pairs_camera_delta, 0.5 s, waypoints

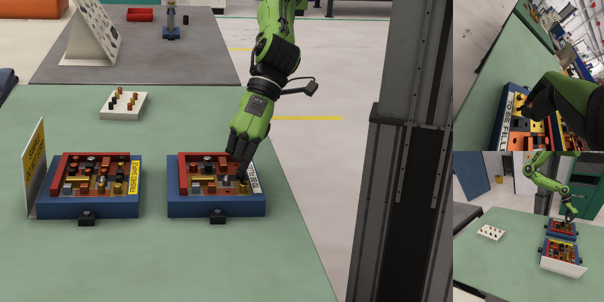R 30 31 1175, -27 86 44, -27 37 -89, 1, tips 16 34 124, 17 56 126, 6 45 63, -10 43 56. Base. Camera 558, 4 -92 -39

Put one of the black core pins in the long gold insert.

position x=+0 y=+7 z=+3 rotation rx=+0.0 ry=+0.0 rz=-0.1 grip=-1 thumb thumb_x=+2 thumb_y=+14 thumb_z=-4 index index_x=+2 index_y=-14 index_z=-6 ring ring_x=+0 ring_y=+0 ring_z=+0 | base forward=+0 left=+0 turn_left=+0.0
